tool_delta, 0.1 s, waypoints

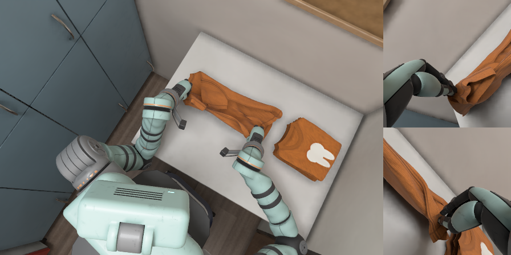R 211 1045 220, 9 98 15, 46 -17 87, 0, tips 14 35 103, 17 47 105, 3 46 104. L -18 980 350, 9 98 15, -52 18 -84, 0, tips 11 -39 105, 18 -38 104, 2 -44 106. Base. Camera 1146, 0 97 23, 100 0 0

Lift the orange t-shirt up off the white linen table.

R500500501500500500500t503525486i500480490m501491495 L500500501500500500500t507466481i497519489m502514492 B469495520
